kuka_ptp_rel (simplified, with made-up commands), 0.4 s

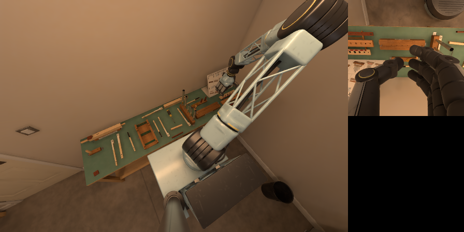R joints 78 42 30 107 -33 39 -118, 424 -533 467, 0 -1 -100, 2 100 -1, 9, tips 0 -17 175, 30 15 178, 0 15 178, -30 15 178. Torso joints 893. Base. Camera 0 171 1228, 45 -24 -86, -47 -88 0

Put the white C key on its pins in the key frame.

PTP_REL {A1 -11.30, A2 -4.34, A3 -5.70, A4 7.42, A5 1.92, A6 -6.40, A7 21.79}
GRIP(10.0)
